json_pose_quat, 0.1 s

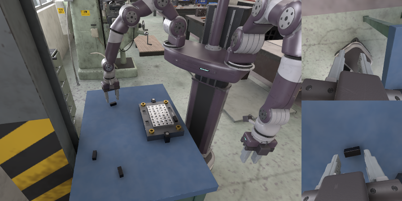R 402 -365 48, 1 -1 -100, -95 30 -1, 53. L 305 396 87, 0 0 -100, 64 -77 0, 31. Base. Camera 874 395 649, -60 -55 -58, -69 73 2
{"right": {"position": [0.402, -0.365, 0.048], "rotation": [0.001, -0.590, 0.807, -0.004], "gripper": 0.053}, "left": {"position": [0.305, 0.396, 0.087], "rotation": [0.000, 0.940, 0.342, 0.001], "gripper": 0.031}, "base": [0.000, 0.000, 0.000]}

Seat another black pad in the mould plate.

{"right": {"position": [0.402, -0.365, 0.047], "rotation": [0.000, -0.593, 0.805, -0.004]}, "left": {"position": [0.309, 0.396, 0.088], "rotation": [0.000, 0.941, 0.340, 0.001]}}
